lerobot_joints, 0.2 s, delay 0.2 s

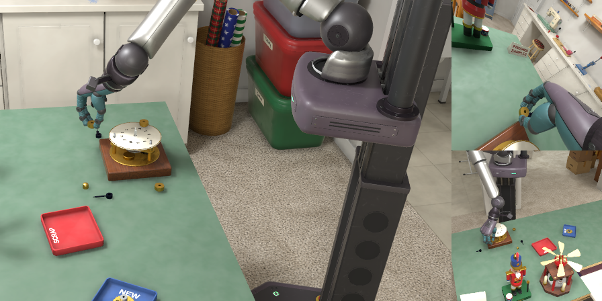R joints 24 69 36 90 67 -42 -66, 642 -24 92, 0 1 -100, 87 -49 -1, 14, tips 15 31 124, 23 60 126, 6 61 125, -10 43 56, -22 42 51. Torso joints 843. Base. Camera 260 1416 977, 2 -84 -54, -99 -9 11
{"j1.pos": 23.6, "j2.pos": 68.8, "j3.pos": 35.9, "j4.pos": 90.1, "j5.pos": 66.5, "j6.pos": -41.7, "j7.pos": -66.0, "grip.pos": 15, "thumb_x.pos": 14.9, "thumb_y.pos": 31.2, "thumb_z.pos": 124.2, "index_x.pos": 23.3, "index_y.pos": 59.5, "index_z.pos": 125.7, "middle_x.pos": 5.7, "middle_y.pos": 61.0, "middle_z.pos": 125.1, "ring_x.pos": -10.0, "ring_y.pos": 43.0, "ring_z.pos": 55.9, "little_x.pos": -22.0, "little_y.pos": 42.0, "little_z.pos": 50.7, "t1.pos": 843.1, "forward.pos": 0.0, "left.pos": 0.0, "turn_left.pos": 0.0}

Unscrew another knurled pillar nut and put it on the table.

{"j1.pos": 14.1, "j2.pos": 79.3, "j3.pos": 37.3, "j4.pos": 68.4, "j5.pos": 88.3, "j6.pos": -65.9, "j7.pos": -52.5, "grip.pos": 1, "thumb_x.pos": 17.2, "thumb_y.pos": 48.2, "thumb_z.pos": 119.1, "index_x.pos": 21.8, "index_y.pos": 50.7, "index_z.pos": 122.7, "middle_x.pos": 5.5, "middle_y.pos": 52.9, "middle_z.pos": 121.3, "ring_x.pos": -10.2, "ring_y.pos": 43.2, "ring_z.pos": 55.8, "little_x.pos": -21.5, "little_y.pos": 41.5, "little_z.pos": 51.0, "t1.pos": 843.1, "forward.pos": 0.0, "left.pos": 0.0, "turn_left.pos": 0.0}
